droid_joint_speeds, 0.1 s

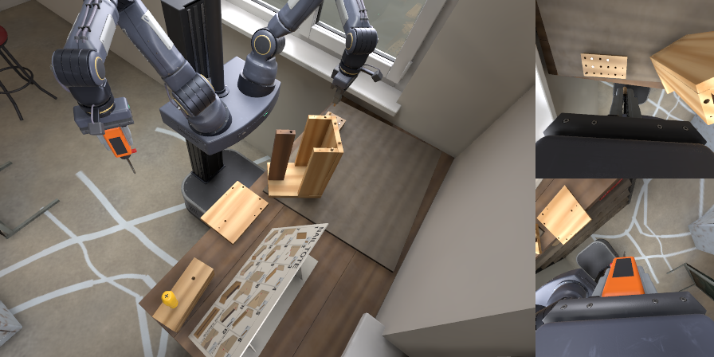R joints 10 -31 -34 101 -32 91 -17, 102 -501 354, 0 0 -100, -50 -86 0, 42. L joints 10 26 43 96 -35 81 46, 423 124 281, -3 2 -100, 4 -100 -2, 6. Torso joints 590. Base. Camera 653 -681 970, -26 47 -84, 79 60 9

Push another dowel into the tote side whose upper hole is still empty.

[0.00, 0.00, 0.00, 0.00, 0.00, 0.00, 0.00, 0.71, -0.57, 0.12, 0.04, -0.58, 0.09, 0.52, 0.29, 1.00, 0.000, 0.000, 0.000, 0.00]
